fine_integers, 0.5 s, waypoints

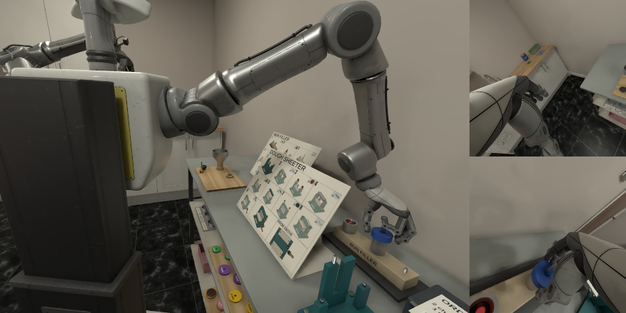R 65 -783 118, 0 0 -100, -50 -87 0, 58, tips 13 14 134, 26 88 135, 7 87 135, -11 44 72. L 592 247 522, 0 0 -100, -100 0 0, 104, tips 9 10 133, 25 -112 135, 7 -113 135, -11 -113 131. Base. Camera -494 -376 491, 96 6 -29, 7 -100 4
6472,-78338,11794,-30321,8111,62,5756,1252,1373,13416,2573,8762,13533,686,8737,13543,-1069,4363,7151,59197,24744,52232,22213,-22210,-45,10370,876,999,13307,2488,-11245,13485,650,-11258,13531,-1132,-11317,13131,0,0,0

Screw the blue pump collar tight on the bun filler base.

6478,-78284,11795,-29954,9318,103,3175,1414,3156,13168,2523,7626,13436,683,7559,13346,-1069,4363,6951,59176,24792,52228,22206,-22203,-48,10370,876,999,13307,2488,-11245,13485,650,-11258,13531,-1132,-11317,13131,3,3,2
